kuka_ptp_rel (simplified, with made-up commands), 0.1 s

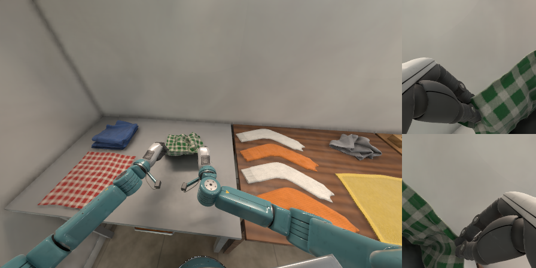R joints 27 17 -62 101 -49 -72 80, 526 -79 910, 66 -9 -74, 73 -11 67, 0, tips 15 43 125, 22 52 126, 4 46 125. L joints 27 30 -45 96 -19 -20 58, 572 95 909, 60 -30 -74, -68 29 -67, 0, tips 14 -46 125, 22 -52 126, 5 -52 126. Torso joints 350. Base. Head -9 43. Camera 136 -12 1411, 72 -11 -68, -15 -99 0

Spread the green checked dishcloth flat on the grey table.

R: PTP_REL {A1 -1.27, A2 -0.08, A3 -0.64, A4 0.23, A5 -1.49, A6 -0.44, A7 0.71}
R: GRIP(0.1)
L: PTP_REL {A1 -2.48, A2 0.00, A3 1.27, A4 0.92, A5 -1.49, A6 0.69, A7 0.05}
